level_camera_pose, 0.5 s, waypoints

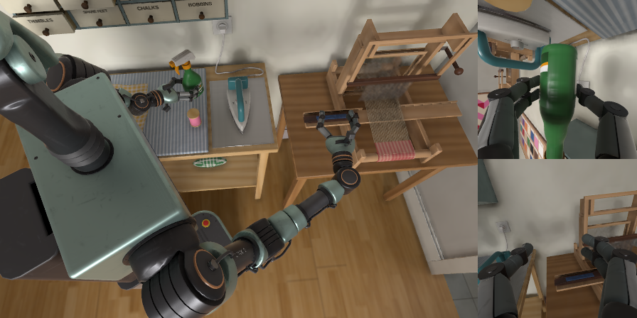R 313 762 514, 4 0 100, 100 5 -4, 76, tips 0 -47 146, 12 46 147, -12 46 147. L -208 860 732, 69 34 64, -68 -1 74, 45, tips 0 32 145, 12 -30 146, -12 -30 146. Camera 1866, -2 91 42, 100 2 0
R578691379504500600600505496076t500500500i500500500m500500500 L448715433569534564432499574045t500500500i500500500m500500500

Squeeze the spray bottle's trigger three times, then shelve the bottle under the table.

R578690378504500600600505496076 L457711407583531546452499588030t500475492i500519495m500519495
